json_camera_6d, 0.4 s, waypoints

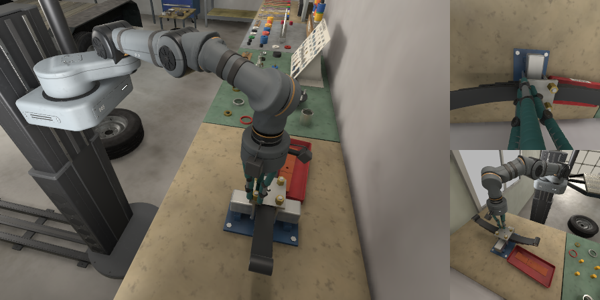R 82 117 631, -2 73 68, -55 -58 60, 18. Base. Camera 669, 2 -73 -68
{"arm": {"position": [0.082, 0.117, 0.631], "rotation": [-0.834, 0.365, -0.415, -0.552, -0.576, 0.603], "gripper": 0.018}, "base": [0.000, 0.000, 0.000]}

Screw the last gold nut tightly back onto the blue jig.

{"arm": {"position": [0.082, 0.116, 0.631], "rotation": [-0.996, 0.049, -0.077, -0.090, -0.680, 0.727], "gripper": 0.008}, "base": [0.000, 0.000, 0.000]}
